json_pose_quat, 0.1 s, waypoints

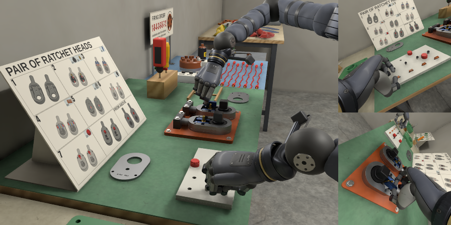R 494 -254 43, 25 -7 -97, 38 93 3, 2, tips 18 34 106, 19 57 108, 7 45 63, -10 43 56, -22 41 51. L 531 208 27, 6 -38 -92, -89 40 -22, 4, tips 18 -33 106, 18 -61 108, 6 -43 74, -10 -40 66, -22 -39 60. Base. Camera 681 778 422, -6 -93 -37, -100 6 0
{"right": {"position": [0.494, -0.254, 0.043], "rotation": [0.128, 0.192, 0.973, -0.010], "gripper": 0.002, "thumb": [0.018, 0.034, 0.106], "index": [0.019, 0.057, 0.108], "middle": [0.007, 0.045, 0.063], "ring": [-0.010, 0.043, 0.056], "little": [-0.022, 0.041, 0.051]}, "left": {"position": [0.531, 0.208, 0.027], "rotation": [0.078, 0.515, -0.834, 0.182], "gripper": 0.004, "thumb": [0.018, -0.033, 0.106], "index": [0.018, -0.061, 0.108], "middle": [0.006, -0.043, 0.074], "ring": [-0.010, -0.040, 0.066], "little": [-0.022, -0.039, 0.060]}, "base": [0.000, 0.000, 0.000]}

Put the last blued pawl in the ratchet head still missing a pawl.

{"right": {"position": [0.494, -0.254, 0.039], "rotation": [0.128, 0.193, 0.973, -0.008], "gripper": 0.000, "thumb": [0.018, 0.041, 0.103], "index": [0.020, 0.050, 0.104], "ring": [-0.010, 0.042, 0.056], "little": [-0.021, 0.040, 0.053]}, "left": {"position": [0.531, 0.207, 0.027], "rotation": [0.076, 0.513, -0.835, 0.182], "thumb": [0.018, -0.034, 0.106], "little": [-0.021, -0.039, 0.060]}}
